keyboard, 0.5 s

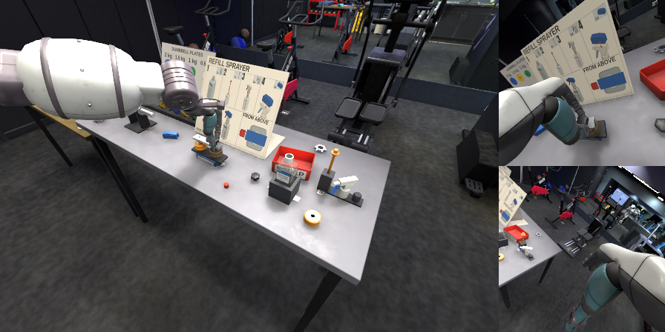R 530 102 122, -1 100 0, 27 0 96, 119, tips 21 -14 152, 30 130 154, 6 130 155. L -118 414 601, 1 100 0, -19 1 -98, 9, tips 21 -38 153, 24 -79 155, 9 -55 80. Base. Head 15 42. Camera 1372, 0 67 74, 100 0 0

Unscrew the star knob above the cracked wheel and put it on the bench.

L> x9 thumb -3 27 11 index -5 -29 13 middle 0 -1 -1
